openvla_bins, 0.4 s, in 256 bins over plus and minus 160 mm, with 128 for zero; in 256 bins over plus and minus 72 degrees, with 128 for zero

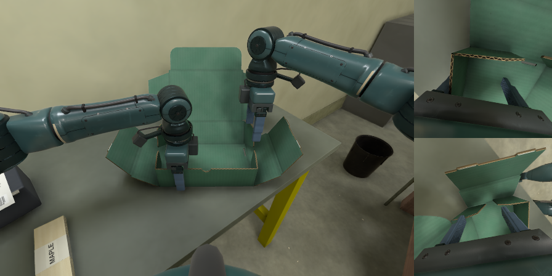R 124 -28 540, 0 83 56, 1 56 -83, 80. L -67 90 536, 0 75 66, -1 -66 75, 85. Base. Head 0 42. Camera 438, 0 -75 -66

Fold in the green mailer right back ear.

127 153 118 140 128 128 174 128 128 128 128 128 128 199 128 128 128 128 128
